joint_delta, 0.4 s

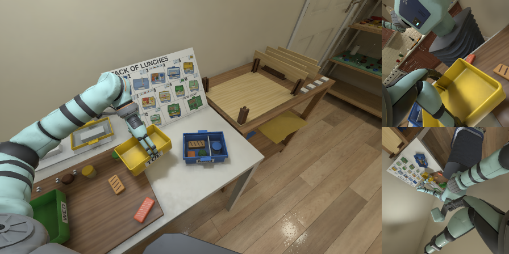R joints 142 135 -76 81 -60 152 -66, 140 -452 630, 38 83 41, -28 53 -80, 81, tips 13 -10 103, 18 89 104, 3 90 105. L joints 36 64 -21 105 150 -122 -36, 381 276 138, -1 1 -100, 50 87 0, 81, tips 13 21 98, 17 -99 99, 3 -98 101. Torso joints 247. Base. Head 16 42. Camera 135 23 570, 63 21 -75, 28 -96 -3

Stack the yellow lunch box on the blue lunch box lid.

R500499503498499502501500 L674360361379528395486500t498489504i500510504m501509503 B500500500
